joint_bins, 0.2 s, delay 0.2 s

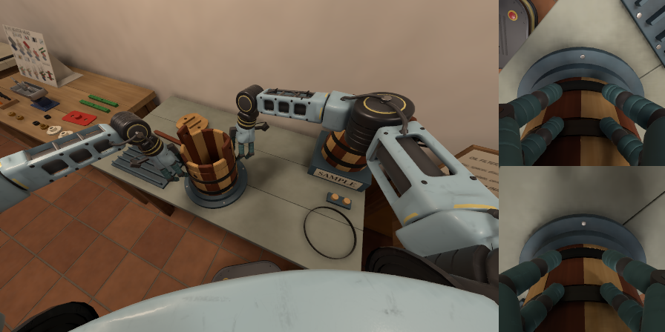R joints 87 18 -101 69 101 -71 -145, 540 -36 134, -5 19 -98, -97 -24 0, 36, tips 18 -26 131, 19 26 131, -19 26 131, -19 -26 131. L joints 78 53 -89 102 -93 72 61, 486 188 135, 5 -20 -98, 97 24 0, 36, tips 19 26 131, 19 -26 131, -19 -26 131, -19 26 131. Torso joints 705. Base. Head -9 55. Camera 126 -10 634, 56 -9 -82, -15 -99 0

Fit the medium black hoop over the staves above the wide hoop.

128 130 128 128 128 128 127 84 128 128 128 128 128 128 128 128 128 128 126 127 128 129 128 128 128 128 127 81 128 128 128 128 128 128 128 127 127 128 128 128 128 128 128 128 128 128
